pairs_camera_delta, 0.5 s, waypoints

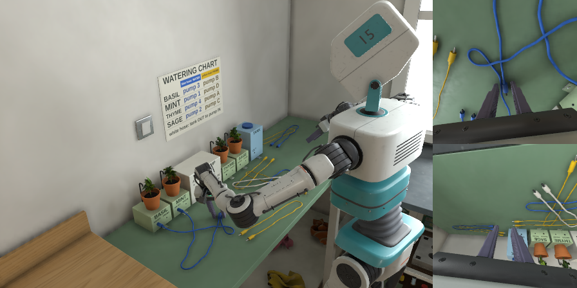R 468 -26 1758, -37 46 81, -78 32 -54, 32. L 11 299 1515, 22 75 63, -97 10 23, 31. Base. Camera 955, -6 -90 -44

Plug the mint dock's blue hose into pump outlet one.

R: position x=+0 y=+0 z=+0 | L: position x=+1 y=-3 z=-1 rotation rx=+0.1 ry=-0.2 rz=+0.3 grip=-18 | base forward=+0 left=+0 turn_left=+0.0
